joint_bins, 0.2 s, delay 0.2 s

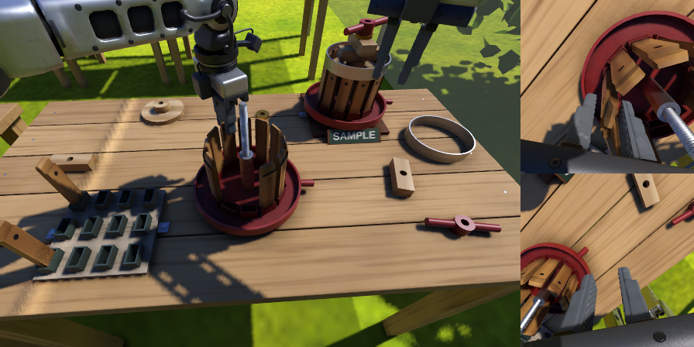R joints 116 44 -99 92 110 -99 77, 459 -219 288, -1 0 -100, -49 -87 0, 25. L joints 95 12 -97 67 -83 86 -5, 527 40 152, 0 -1 -100, -86 -50 0, 25. Torso joints 416. Base. Head -3 49. Camera 118 -5 466, 65 -4 -76, -6 -100 0

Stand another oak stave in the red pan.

128 128 128 128 128 128 128 58 136 151 130 148 133 135 150 58 128 128 128 128 128 128
